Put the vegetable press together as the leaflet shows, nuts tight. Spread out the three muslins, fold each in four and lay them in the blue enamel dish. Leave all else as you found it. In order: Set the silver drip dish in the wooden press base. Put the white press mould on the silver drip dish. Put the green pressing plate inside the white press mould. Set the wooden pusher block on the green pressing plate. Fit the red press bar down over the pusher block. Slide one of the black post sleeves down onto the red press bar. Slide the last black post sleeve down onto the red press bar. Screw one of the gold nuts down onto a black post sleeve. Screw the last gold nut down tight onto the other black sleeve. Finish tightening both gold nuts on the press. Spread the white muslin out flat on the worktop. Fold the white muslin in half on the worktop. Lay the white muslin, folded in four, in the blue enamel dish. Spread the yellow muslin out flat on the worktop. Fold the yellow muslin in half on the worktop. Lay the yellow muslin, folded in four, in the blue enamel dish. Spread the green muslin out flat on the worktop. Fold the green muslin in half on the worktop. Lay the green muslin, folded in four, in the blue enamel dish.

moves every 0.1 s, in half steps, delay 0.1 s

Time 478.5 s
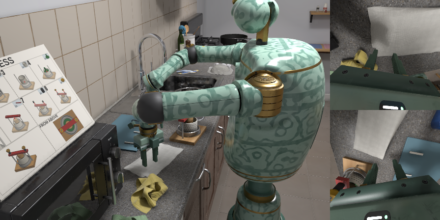C523 R483657571500600500401500487043e528588627 L480670518500600500575500566041e489584453

R501494498500486500500 L515508496500472500500
R499496498500490500500 L512506497500480500500e499492504
R499498498500494500500 L508504498500490500500
L502500499500496500500
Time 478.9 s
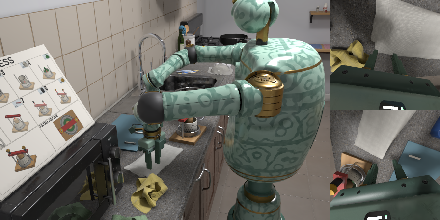C523 R483656570500600500403500476043e528588626 L483672517500600500560500580041e489583453

hold
hold
L502504499
L504510499
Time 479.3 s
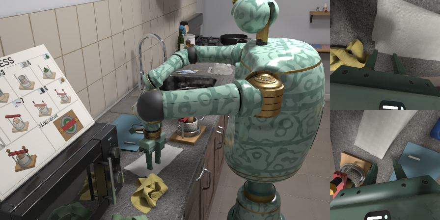C523 R483656570500600500403500475043e528588626 L484673517500600500558500581041e489583453

L503516497500498500500
L505518495500496500500
L505520497
L505520497500498500500
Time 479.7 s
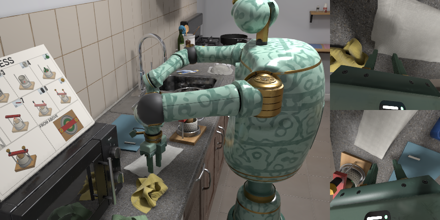C523 R483656570500600500403500475043e528588626 L484676516500600500557500582041e489585453

L503516497500498500500
L501512498
hold
hold
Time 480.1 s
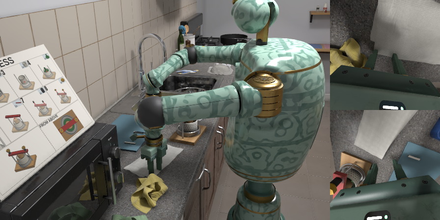C523 R483656570500600500403500475043e528588626 L485680515500600500556500583041e489587453

hold
L502500499
L502504499
L502506499
L500506500
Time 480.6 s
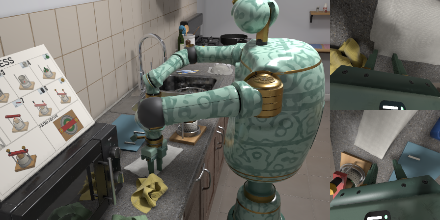C523 R483656570500600500403500475043e528588626 L485680515500600500556500583041e489588453

L500504500
L500504500500500500497
L500506500500500500496
hold
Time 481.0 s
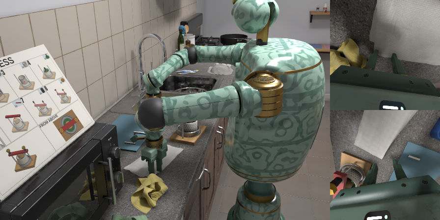C523 R483656570500600500403500475043e528588626 L485681516500600500556500583037e489588454

L499504498500498500503
hold
hold
hold
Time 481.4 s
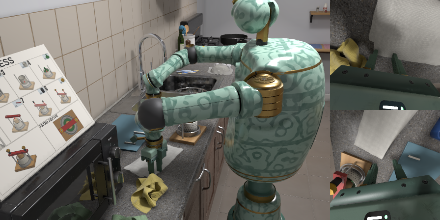C523 R483656570500600500403500475043e528588626 L485681515500600500555499583039e489589453

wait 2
L502504499498500501494
hold
L500506500
hold
L499504498500500500496
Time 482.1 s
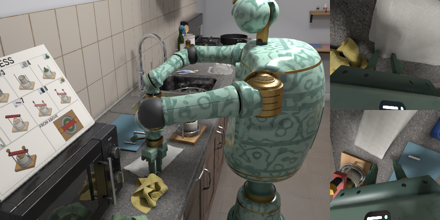C523 R483656570500600500403500475043e528588626 L485681516500600500555500583034e489588454

hold
hold
L499506498
L499506498499500502495
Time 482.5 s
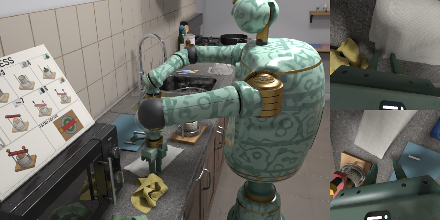C523 R483656570500600500403500475043e528588626 L485681516501600500555499583030e489589454

L499504498
hold
hold
L499506498500500500496
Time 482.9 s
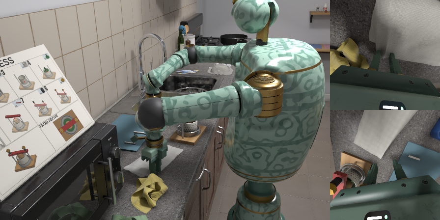C523 R483656570500600500403500475043e528588626 L485681516500600500556500583025e489588454

hold
hold
L499504498
L499504498498500501495
hold
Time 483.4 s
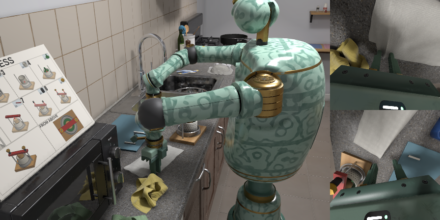C523 R483656570500600500403500475043e528588626 L485681516500600501556500583017e489589454

hold
L499506498
L499506498500500500495
hold
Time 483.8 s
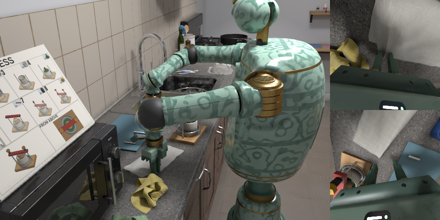C523 R483656570500600500403500475043e528588626 L485681516500600500556500583012e489588454

hold
L499504498
L499504498498500501497
hold
L501506498
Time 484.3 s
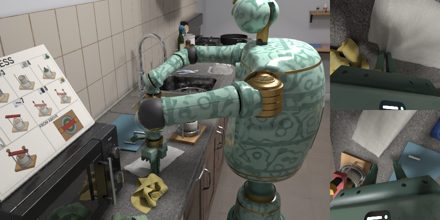C523 R483656570500600500403500475043e528588626 L485681516500600500556500583008e489588454

hold
L499504498500500500497
hold
L499506498500500500505
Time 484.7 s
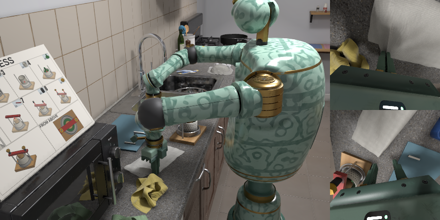C523 R483656570500600500403500475043e528588626 L485681516500600500556500583002e489588454

hold
L499504498500500500495
hold
L501506498
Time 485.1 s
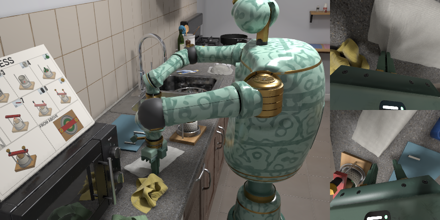C523 R483656570500600500403500475043e528588626 L485681516500600501556499583002e489589453

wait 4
L501504498
hold
hold
L500496500498500501500
L499488502
L497474505
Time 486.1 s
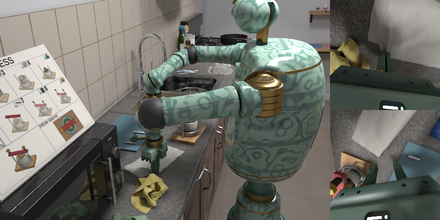C523 R483656570500600500403500475043e528588626 L485680515500600500556500583002e489588454

L496466507
L493464512500502500500
L490464517500504500500
L484470519498504501500
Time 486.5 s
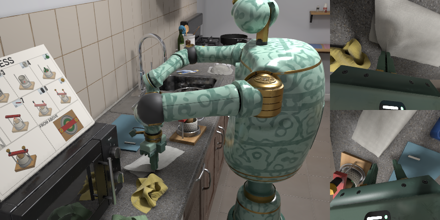C523 R483656570500600500403500475043e528588626 L483674518500600500557500583002e489583455

L481474522498506501500
L480478526500506500500
L480482526500506500500
L479484524500508500500
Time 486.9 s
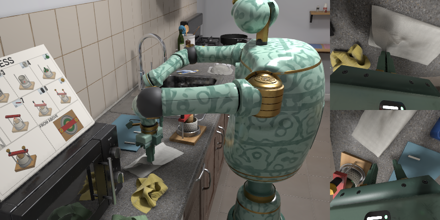C523 R483656570500600500403500475043e528588626 L480669522500600499559501580002e489582458

L480490520500510500500
L488508509500508500500
L495526495500506500500
L498536486501504502500
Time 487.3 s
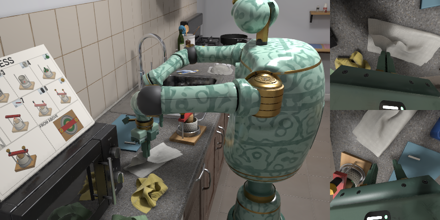C523 R483656570500600500403500475043e528588626 L476668526500600499564501577002e489582462

L500536484501504502500
L506534484
L511530485
L513524486
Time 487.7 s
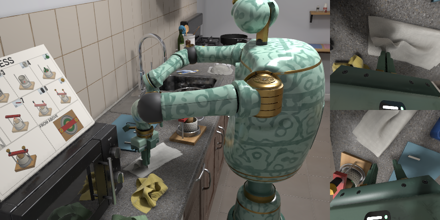C523 R483656570500600500403500475043e528588626 L476675523500600499566501575002e489587460

L510516489
L507508494
hold
L502500499
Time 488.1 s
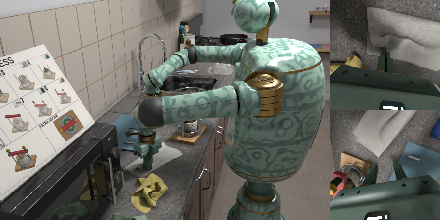C523 R483656570500600500403500475043e528588626 L478679521499600499566501575002e489589458

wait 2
L502496499
L504492499
L508488500502498499500
L510486499
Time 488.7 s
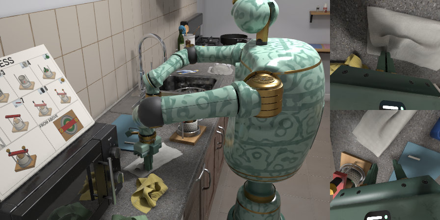C523 R483656570500600500403500475043e528588626 L478678520500600499566501575002e489589458

L512488499501496498500
L514492498
L514500496500496500500
L512508497500496500500
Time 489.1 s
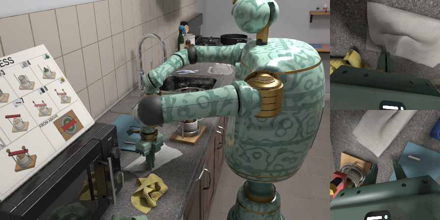C523 R483656570500600500403500475043e528588626 L481676520501600500564499577002e489587457

L508514498
L504516499500498500500
L499514498
L499510498500500500510
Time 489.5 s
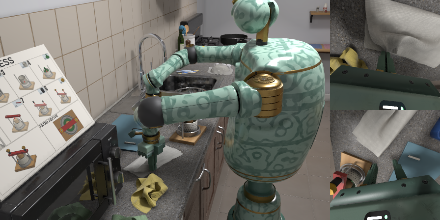C523 R483656570500600500403500475043e528588626 L482679520501600500562499578002e489589457

L499506498500500500508
L497502497500500500509
L497500495
L496500493500500500509
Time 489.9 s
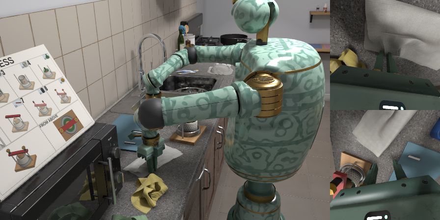C523 R483656570500600500403500475043e528588626 L482681519501600500562499578019e489590456

L496500493
L496500493500500500508
L496500493
L496500493500500500509
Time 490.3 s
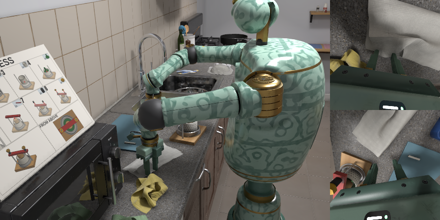C523 R483656570500600500403500475043e528588626 L481681518501600500562499578035e489590455

L496498493
L497498495
L497500497
hold
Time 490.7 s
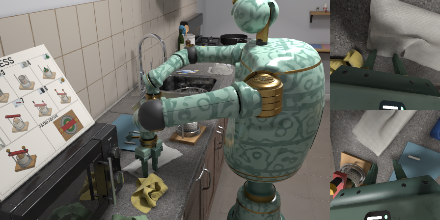C523 R483656570500600500403500475043e528588626 L480681517501600500562499578044e489590454

hold
R502498499500494500500 L502486499501500502500
R499500496498486501504 L502470501
R498502492498478501500 L509456504503500505500
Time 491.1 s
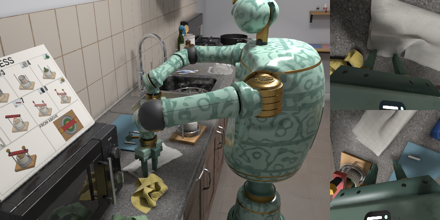C523 R483656570500600500404500472043e528588626 L480679516500600500562500578044e489588453

R496504491500472500505 L515448511506502509504
R491506490500468500500 L526452522509502512500
R489508488500470500500 L533460531509502512500
R489508490501476502500 L531474531507502511500
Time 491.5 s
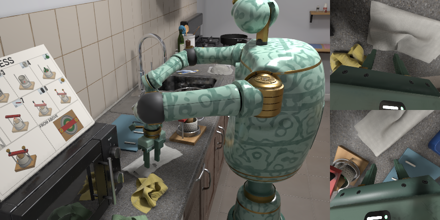C523 R482657568500600500411500455049e527590625 L483670519494600505563500578048e489583452

R492508494501482502500 L525486524506502507500
R497504495500490500500 L514494513
hold
hold
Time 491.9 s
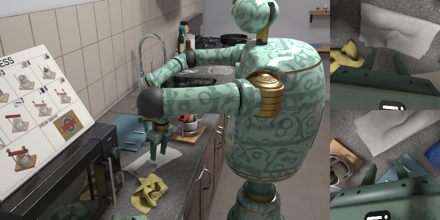C523 R480659567500600500418500443049e526592622 L488666524489599509564500577048e489580454

R501500502
R502500501
R511500493 L499500496498498499500
R523500484500498500494 L496502491497498497493
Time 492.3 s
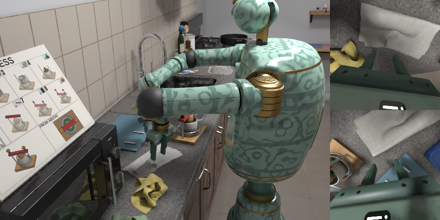C523 R480659567500600500418500443049e526592623 L488666524489599509564500577048e489581454

R537502474500496500500 L494504483497496495500
R548504469498496501495 L493506479494494493492
R553508465498494499500 L491508480494494491500
R553512465499494498496 L491510482494494491500
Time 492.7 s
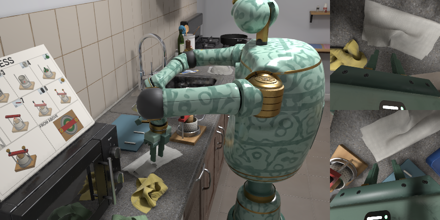C523 R487659562499600499419499442038e526592623 L486667521493600506562500579035e489581453

R553516465499494498500 L491512482494494491500
R551520466498494499500 L489514482494494493500
R548528469497494497500 L490518484494494493500
R542538472497494497500 L493520487494496493500
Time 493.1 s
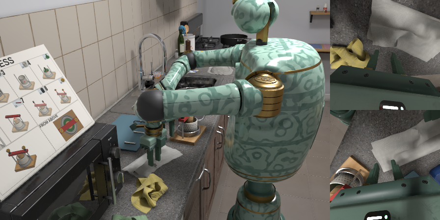C523 R498663555500600498421499438034e526594622 L484670517499600501558500581035e489582452

R537544476498494499500 L494520491497496495500
R534548479498496499500 L494518491497494497500
R525540485498496499500 L496516493497496497500
R516528490 L497512497497498497500
